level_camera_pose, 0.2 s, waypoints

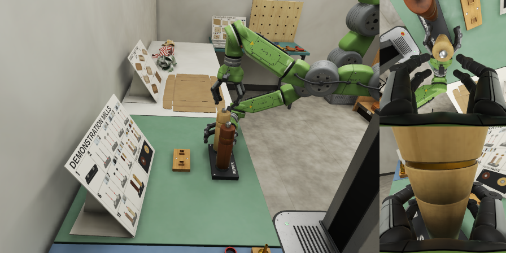R 137 580 842, -46 10 -88, -89 0 46, 76, tips 18 -46 147, 18 46 147, -18 46 147, -18 -46 147. L 164 432 897, -1 100 1, -91 -1 40, 48, tips 18 33 146, 18 -32 146, -18 -31 146, -18 31 146. Base. Camera 1480, 2 52 85, 100 -5 0
R534645460454510412411500546076t500500500i500500500m500500500r500500500 L541608474499600501409499540048t500500500i500500500m500500500r500500500 B500500500

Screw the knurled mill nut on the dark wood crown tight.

R534645460454511412411500546076 L542602469495600509402494518075t500514500i500485500m500485500r500515500 B499500500
